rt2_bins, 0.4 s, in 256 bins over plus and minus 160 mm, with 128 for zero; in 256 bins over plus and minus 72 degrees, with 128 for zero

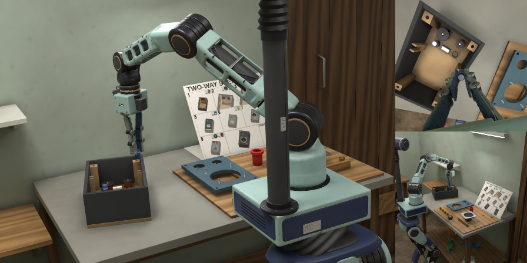R 570 258 172, -1 0 -100, 49 -87 0, 16. Base. Camera -1165 812 796, 87 -39 -31, -43 -90 -7

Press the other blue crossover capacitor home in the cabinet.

0 144 149 120 128 128 133 243 128 128 128
